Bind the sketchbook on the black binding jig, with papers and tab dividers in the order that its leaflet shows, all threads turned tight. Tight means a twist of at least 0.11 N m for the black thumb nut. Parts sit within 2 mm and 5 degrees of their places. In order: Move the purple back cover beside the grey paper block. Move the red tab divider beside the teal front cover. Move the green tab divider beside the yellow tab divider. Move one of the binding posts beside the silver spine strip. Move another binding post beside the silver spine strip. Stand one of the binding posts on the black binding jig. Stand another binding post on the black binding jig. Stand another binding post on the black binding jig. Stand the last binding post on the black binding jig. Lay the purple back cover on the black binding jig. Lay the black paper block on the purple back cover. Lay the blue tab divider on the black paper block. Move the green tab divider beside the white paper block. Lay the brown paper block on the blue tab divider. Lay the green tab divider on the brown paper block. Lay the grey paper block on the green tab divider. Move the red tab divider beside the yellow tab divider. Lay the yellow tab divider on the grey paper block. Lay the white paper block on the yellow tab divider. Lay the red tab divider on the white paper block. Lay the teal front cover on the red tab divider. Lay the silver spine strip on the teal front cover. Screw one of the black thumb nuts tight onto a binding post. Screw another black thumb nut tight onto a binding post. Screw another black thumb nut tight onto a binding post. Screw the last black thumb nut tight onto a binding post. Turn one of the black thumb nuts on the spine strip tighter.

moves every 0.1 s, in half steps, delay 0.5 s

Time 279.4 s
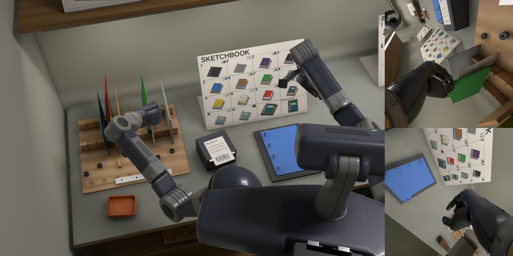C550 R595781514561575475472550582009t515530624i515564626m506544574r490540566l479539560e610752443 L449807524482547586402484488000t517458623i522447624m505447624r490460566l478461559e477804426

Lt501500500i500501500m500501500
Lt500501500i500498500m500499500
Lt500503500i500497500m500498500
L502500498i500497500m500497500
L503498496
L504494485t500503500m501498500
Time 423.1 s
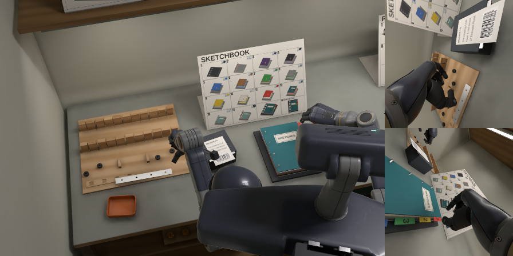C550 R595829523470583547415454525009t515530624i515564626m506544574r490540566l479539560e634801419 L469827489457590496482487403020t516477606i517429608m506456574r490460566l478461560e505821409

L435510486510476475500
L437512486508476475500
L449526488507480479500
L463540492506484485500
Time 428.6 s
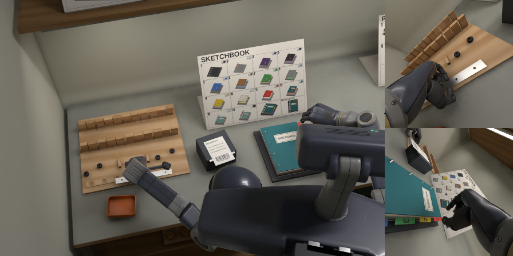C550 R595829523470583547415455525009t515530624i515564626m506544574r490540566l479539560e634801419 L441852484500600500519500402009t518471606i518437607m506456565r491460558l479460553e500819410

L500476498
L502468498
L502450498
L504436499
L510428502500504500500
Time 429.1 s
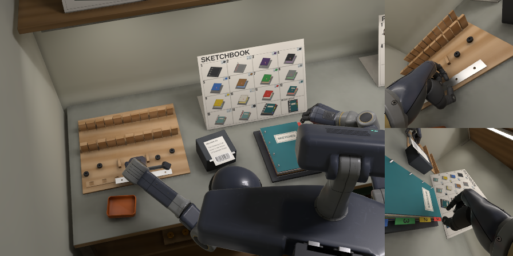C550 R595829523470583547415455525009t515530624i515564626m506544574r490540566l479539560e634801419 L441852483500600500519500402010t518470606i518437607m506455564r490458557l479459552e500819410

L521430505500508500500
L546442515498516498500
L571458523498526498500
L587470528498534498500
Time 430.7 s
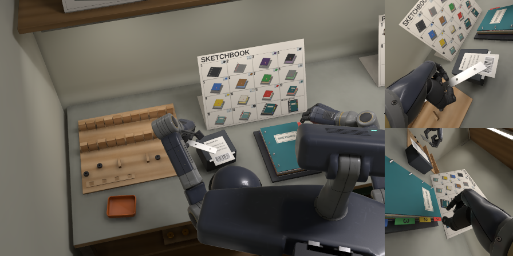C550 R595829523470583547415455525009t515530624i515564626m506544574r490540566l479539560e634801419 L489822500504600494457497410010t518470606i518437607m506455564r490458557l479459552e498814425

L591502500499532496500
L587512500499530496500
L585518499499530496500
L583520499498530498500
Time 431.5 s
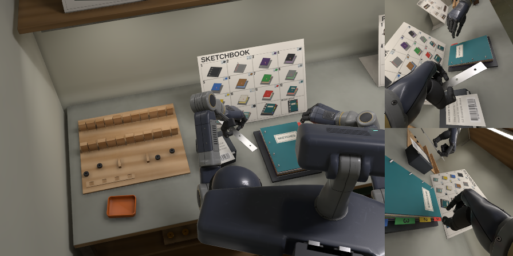C550 R595829523470583547415455525009t515530624i515564626m506544574r490540566l479539560e634801419 L530818505504599489418497443009t518470606i518437607m506455564r490458557l479459552e505809435

L575524500501526496500
L553530498501518496500
L529536498500510498500
L511534498
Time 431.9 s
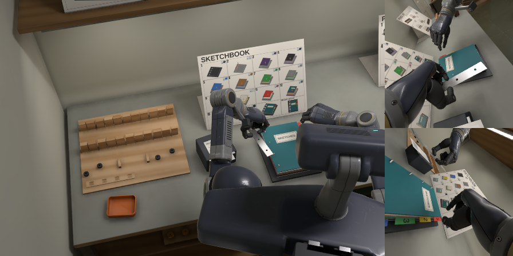C550 R595829523470583547415455525009t515530624i515564626m506544574r490540566l479539560e634801419 L548823505504599486407498463009t518470606i518437607m506455564r490458557l479459552e510807439

L500528498
L498514498
hold
L500498498
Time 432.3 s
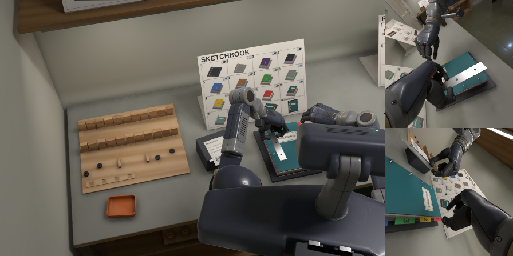C550 R595829523470583547415454525009t515530624i515564626m506544574r490540566l479539560e634801419 L562830505503599485402500479009t518470606i518437607m506455564r490458557l479459552e514805442

hold
hold
L494508497502500498500
L488518496503502496500
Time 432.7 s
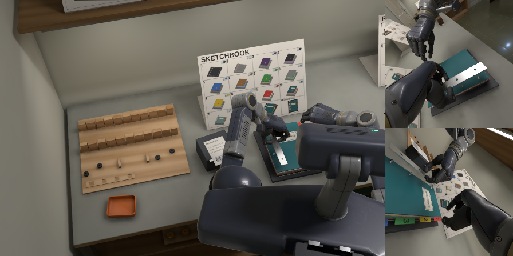C550 R595829523470583547415454525009t515530624i515564626m506544574r490540566l479539560e634801419 L563835505503599485402500480009t518470606i518437607m506455564r490458557l479459552e515806441

L487522494503502494500
L489520494505500495500
L494512497
hold
hold
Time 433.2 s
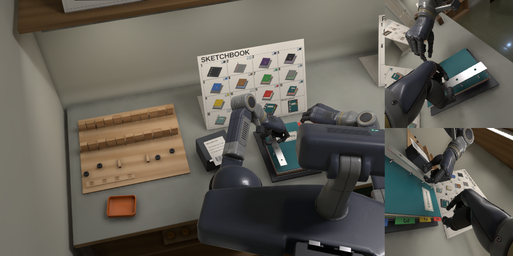C550 R595829523470583547415454525009t515530624i515564626m506544574r490540566l479539560e634801419 L562837505504599486402501481009t518470606i518437607m506455564r490458557l479459552e514807440

hold
hold
hold
hold
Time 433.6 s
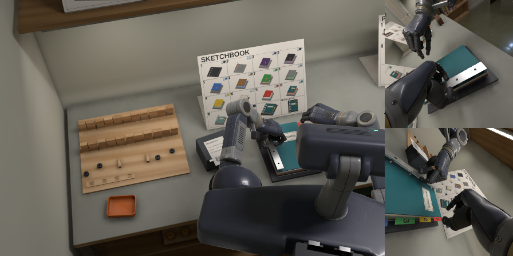C550 R595829523470583547415454525009t515530624i515564626m506544574r490540566l479539560e634801419 L561840505507599488402504481009t518470606i518437607m506455564r490458557l479459552e513809437

L501500496
L501502496
L499502496
hold
L500502498
L500506498
L500506498
L500506498
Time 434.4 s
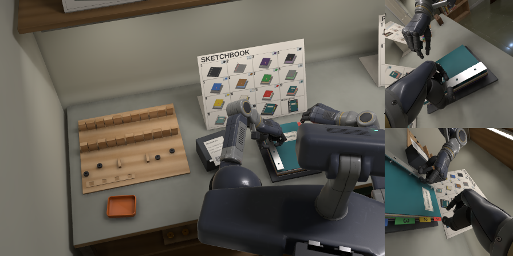C550 R595829523470583547415454525009t515530624i515564626m506544574r490540566l479539560e634801419 L561841505506599488402504481009t518470606i518437607m506455564r490458557l479459552e513809437

hold
hold
hold
hold
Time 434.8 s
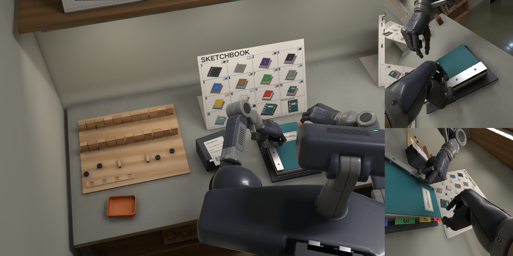C550 R595829523470583547415454525009t515530624i515564626m506544574r490540566l479539560e634801419 L561842505506599488402504481009t518470606i518437607m506455564r490458557l479459552e513809437

hold
L498502498
L498504498
L500504498498500500500
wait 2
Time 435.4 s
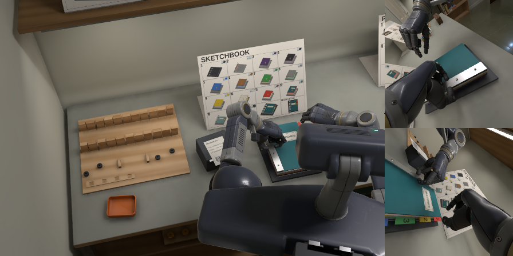C550 R595829523470583547415454525009t515530624i515564626m506544574r490540566l479539560e634801419 L561843505506599488402504481009t518470606i518437607m506455564r490458557l479459552e513809437

hold
Lt500499499i501502499
Lt500501500i500501500
Lt500502500i500498500
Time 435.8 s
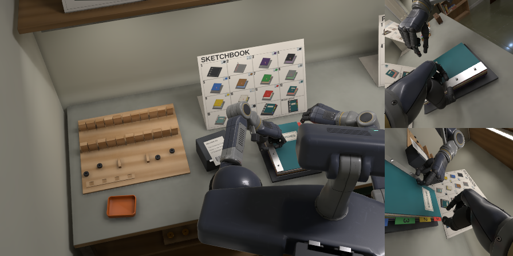C550 R595829523470583547415454525009t515530624i515564626m506544574r490540566l479539560e634801419 L561844505506599487402504481009t518470606i518437607m506455564r490458557l479459552e513809437

Lt499503500i499497500
Lt499504500i499496500
Lt499505500i499495500m500501502r500500502l500500502
Lm500501505l500500503
Li500497500m500501507r500502506l500501503
Lm500500506l500500503
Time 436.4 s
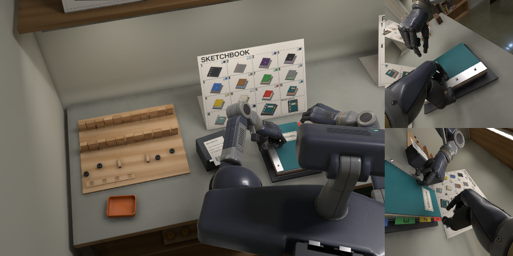C550 R595829523470583547415454525009t515530624i515564626m506544574r490540566l479539560e634801419 L561844505507599487402504481012t518472606i518435608m506455564r490458557l479459552e513809437

Lm500500505r500501504l500500502
Lr500500502l500500502
Lr500500502
Lr500500502
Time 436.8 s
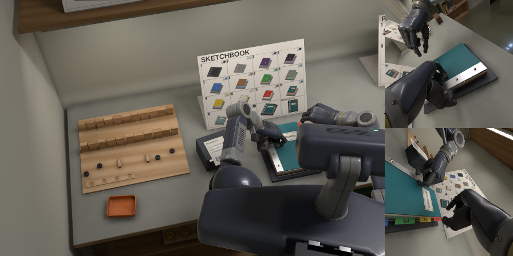C550 R595829523470583547415454525009t515530624i515564626m506544574r490540566l479539560e634801419 L561844505507599487402504481019t517477606i517430608m506456569r490458560l478459555e513809437

Ll501500501
L499490496
L499476496l500501501
L500456498l500501501e492490513
L500436498
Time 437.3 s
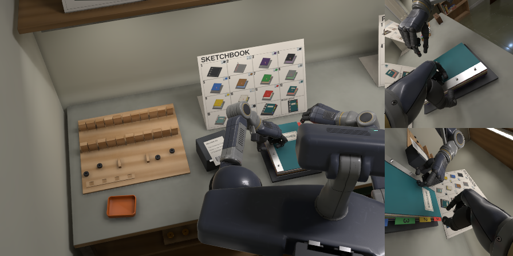C550 R595829523470583547415454525009t515530624i515564626m506544574r490540566l479539560e634801419 L561844505507599487402504481019t517477606i517429608m506456574r490460565l478460558e513809437

L500436498
L500450498
L500468498
hold
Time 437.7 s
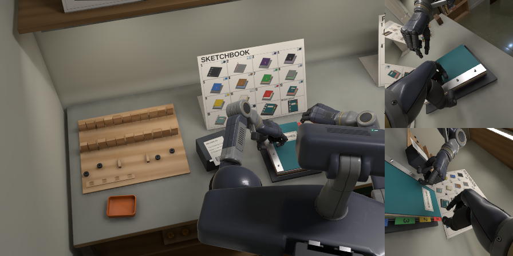C550 R595829523470583547415454525009t515530624i515564626m506544574r490540566l479539560e634801419 L561839504507599487402504481019t517477606i517429608m506456574r490460566l478460559e513809438

L500496498
hold
hold
Lt500500501i500499502m500500501
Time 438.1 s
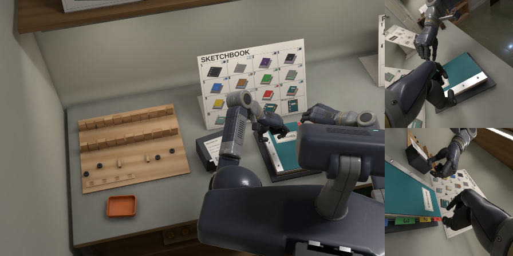C550 R595829523470583547415454525009t515530624i515564626m506544574r490540566l479539560e634801419 L560828504506599487402504481019t517477606i517429608m506456574r490460566l478461559e512806441

Lt501505509i500492511m499499512
Lt502517516i501479517m498490532
Lt499529515i505470513m499462546
Lt500528508i505475505m501441538
Lt499519501i506487499m502455518
Lt498508499i503496499m502474502
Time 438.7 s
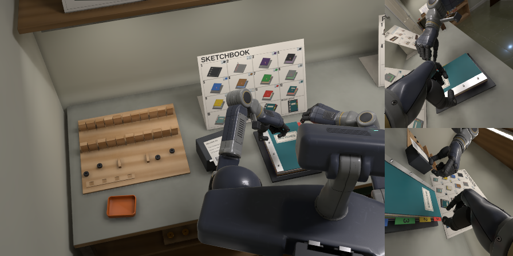C550 R595829523470583547415454525009t515530624i515564626m506544574r490540566l479539560e634801419 L560827504507599487402504481021t517478609i517427612m506457577r490460566l478461559e512806441

Lm500489499
hold
Lt500499500i500503501m500503500
L492496499502498500500t500491501i500515501m500512500
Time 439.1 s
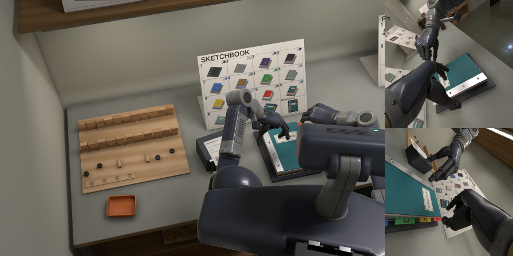C550 R595829523470583547415454525009t515530624i515564626m506544574r490540566l479539560e634801419 L560827504507599487402504481094t517510624i522395624m506405626r490460566l478461559e512806441

L478494499502494500500t500486501i500516501m500512500
L453494501502486502500t500485501i500513500m500513500
L429490503502478502500t500487500i500512500m500512500
L413488502502474502500t500487500i500513500m500512500
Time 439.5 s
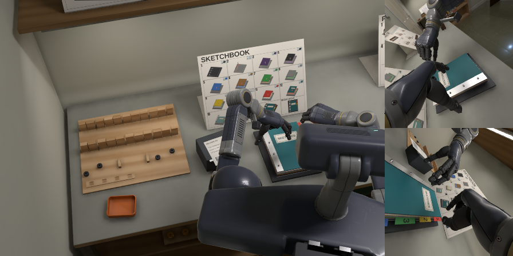C550 R595829523470583547415454525009t515530624i515564626m506544574r490540566l479539560e634801419 L560827504507599487402504481096t515512623i524395624m506396625r490460566l478461559e512806441

L404488503501472504500t500487500i500512500m500512500
L402488505501470504500t500488500i500512500m500512500
L402486505503470505500t500490500i500505500m500511500
L402486505503470505500t500492500i500505500m500505500
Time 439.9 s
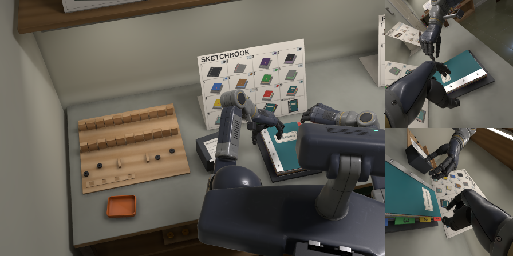C550 R595829523470583547415454525009t515530624i515564626m506544574r490540566l479539560e634801419 L551826505507599489404503471068t515495624i524413625m506413625r490460566l478461559e509808438

L402488505501470504500t500498500i500503500m500504500
L402490505501472504500t500497500
L402492505503472507500m500503500l501500500
L402496505503470507500t500499500m500501500
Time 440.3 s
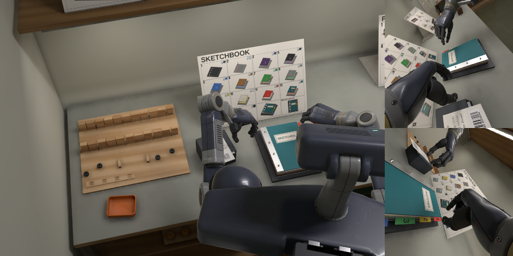C550 R595829523470583547415454525009t515530624i515564626m506544574r490540566l479539560e634801419 L529824507506600493413502450038t515481624i524428625m506427625r490460566l478461559e503810434

L402502505503470505500t500499500
L402510505503470505500m500499500
L402514505503470505500
L404516505503472505500
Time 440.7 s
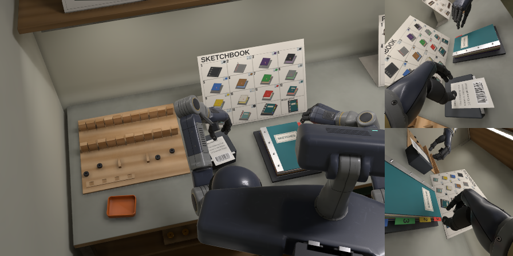C550 R595829523470583547415455525009t515530624i515564626m506544574r490540566l479539560e634801419 L507822509505600495427500432030t515476625i524431625m506431625r490460566l478461559e498810432

L406520505503472505500
L424530504501476504500
L451544500501484504500
L478544499502492502500
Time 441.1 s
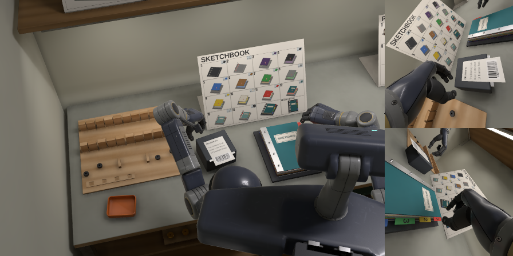C550 R595829523470583547415455525009t515530624i515564626m506544574r490540566l479539560e634801419 L485824510502600498444500417030t515476625i524431625m506431625r490460566l479461559e493809430

L494536499
L500520498
hold
hold
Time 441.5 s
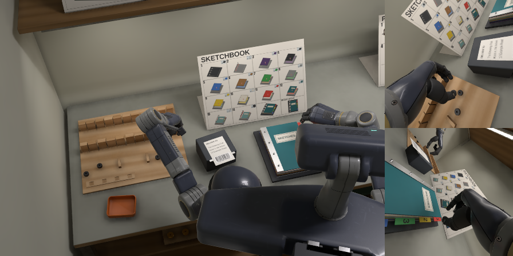C550 R595829523470583547415455525009t515530624i515564626m506544574r490540566l479539560e634801419 L468831512500600500459500409030t515476625i524431625m506431625r490460566l479461559e491809429

hold
L502498498
hold
hold
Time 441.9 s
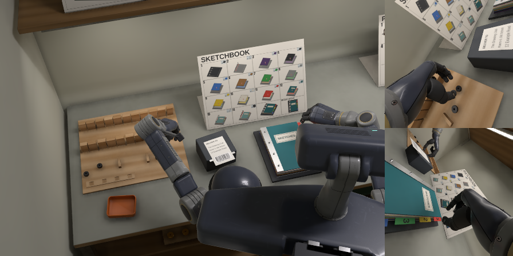C550 R595829523470583547415455525009t515530624i515564626m506544574r490540566l479539560e634801419 L467836512500600500460500408030t515476625i524431625m506431625r490460566l479461559e492810428

L503510496
L501524496
L501532496
L501536496
L503534496
L502526498
L502512498
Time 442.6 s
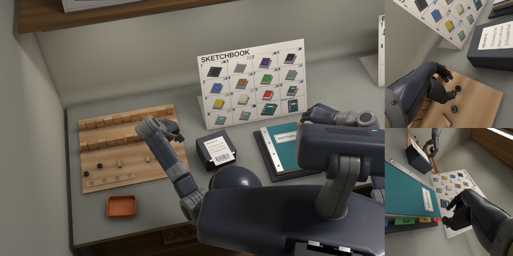C550 R595829523470583547415455525009t515530624i515564626m506544574r490540566l479539560e634801419 L467839512500600500460500408030t515476625i524431625m506431625r490460566l479461559e492811427

L500502498
hold
hold
Lt500495500i500504500m500504500
